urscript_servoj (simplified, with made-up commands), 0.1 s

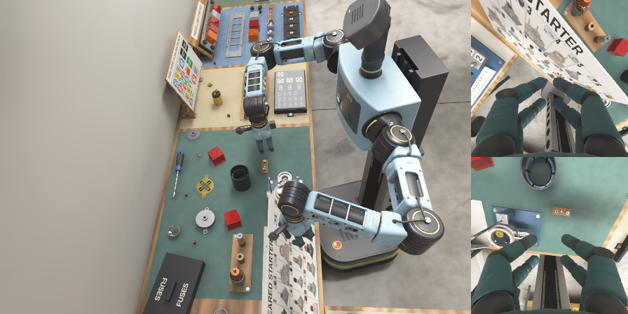R joints 79 27 -79 105 -93 99 -6, 403 -44 993, -8 0 -100, -10 -99 1, 34, tips 19 -25 131, 19 25 131, -19 25 131, -19 -25 131. L joints 107 82 -92 113 -82 102 -31, 403 375 1079, 0 -1 -100, 47 -88 1, 9, tips 19 12 131, 19 -13 131, -19 -13 131, -19 13 131. Torso joints 725. Base. Camera 503 829 2124, 2 -60 -80, -97 18 -16
right: servoj([1.3874, 0.4626, -1.3764, 1.8387, -1.6217, 1.7333, -0.1035])
right: rq_move(178)
right: set_thumb([0.019, -0.025, 0.131])
right: set_index([0.019, 0.025, 0.131])
right: set_middle([-0.019, 0.025, 0.131])
right: set_ring([-0.019, -0.025, 0.131])
left: servoj([1.8695, 1.4369, -1.6127, 1.9643, -1.4265, 1.7860, -0.5387])
left: rq_move(234)
left: set_thumb([0.019, 0.012, 0.131])
left: set_index([0.019, -0.013, 0.131])
left: set_middle([-0.019, -0.013, 0.131])
left: set_ring([-0.019, 0.013, 0.131])
set_torso([0.725])
set_base([0.000, 0.000, 0.0000])

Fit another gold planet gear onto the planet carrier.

right: servoj([1.3530, 0.6647, -1.4029, 1.9157, -1.6556, 1.7125, -0.5333])
left: servoj([1.8695, 1.4368, -1.6127, 1.9646, -1.4273, 1.7865, -0.5386])
left: rq_move(233)
left: set_thumb([0.019, 0.013, 0.131])
